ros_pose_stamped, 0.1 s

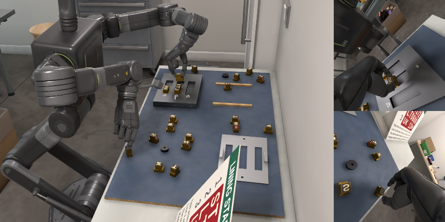R 314 -322 944, -24 -10 -97, 39 -92 0, 17, tips 15 24 125, 15 69 126, 6 44 74, -10 40 66, -22 39 60. L 412 108 966, 17 -15 -98, 99 0 17, 7, tips 15 -31 124, 16 -61 125, 7 -45 63, -10 -43 56, -22 -42 51. Base. Camera 639 -1217 1670, -18 82 -55, 98 18 -5
right_pose: {position: {x: 0.3136, y: -0.3222, z: 0.9442}, orientation: {x: 0.972, y: 0.196, z: -0.127, w: 0.024}}
right_gripper: {position: 0.0170}
right_thumb: {thumb_x: 0.0153, thumb_y: 0.0243, thumb_z: 0.1246}
right_index: {index_x: 0.0153, index_y: 0.0692, index_z: 0.1260}
right_middle: {middle_x: 0.0060, middle_y: 0.0435, middle_z: 0.0739}
right_ring: {ring_x: -0.0098, ring_y: 0.0399, ring_z: 0.0660}
right_little: {little_x: -0.0216, little_y: 0.0389, little_z: 0.0598}
left_pose: {position: {x: 0.4123, y: 0.1083, z: 0.9659}, orientation: {x: 0.706, y: 0.699, z: 0.007, w: 0.111}}
left_gripper: {position: 0.0071}
left_thumb: {thumb_x: 0.0151, thumb_y: -0.0308, thumb_z: 0.1241}
left_index: {index_x: 0.0158, index_y: -0.0609, index_z: 0.1253}
left_middle: {middle_x: 0.0067, middle_y: -0.0450, middle_z: 0.0627}
left_ring: {ring_x: -0.0099, ring_y: -0.0428, ring_z: 0.0559}
left_little: {little_x: -0.0217, little_y: -0.0417, little_z: 0.0507}
base: {forward: 0.0000, left: 0.0000, turn_left: 0.000}

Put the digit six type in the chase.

right_pose: {position: {x: 0.3135, y: -0.3220, z: 0.9441}, orientation: {x: 0.972, y: 0.196, z: -0.127, w: 0.025}}
right_gripper: {position: 0.0171}
right_thumb: {thumb_x: 0.0154, thumb_y: 0.0243, thumb_z: 0.1246}
right_index: {index_x: 0.0151, index_y: 0.0691, index_z: 0.1259}
right_middle: {middle_x: 0.0057, middle_y: 0.0437, middle_z: 0.0738}
right_ring: {ring_x: -0.0098, ring_y: 0.0401, ring_z: 0.0655}
right_little: {little_x: -0.0214, little_y: 0.0389, little_z: 0.0598}
left_pose: {position: {x: 0.4120, y: 0.1081, z: 0.9654}, orientation: {x: 0.709, y: 0.696, z: 0.006, w: 0.111}}
left_gripper: {position: 0.0000}
left_thumb: {thumb_x: 0.0168, thumb_y: -0.0430, thumb_z: 0.1204}
left_index: {index_x: 0.0174, index_y: -0.0495, index_z: 0.1217}
left_middle: {middle_x: 0.0066, middle_y: -0.0452, middle_z: 0.0632}
left_ring: {ring_x: -0.0102, ring_y: -0.0422, ring_z: 0.0561}
left_little: {little_x: -0.0211, little_y: -0.0413, little_z: 0.0510}
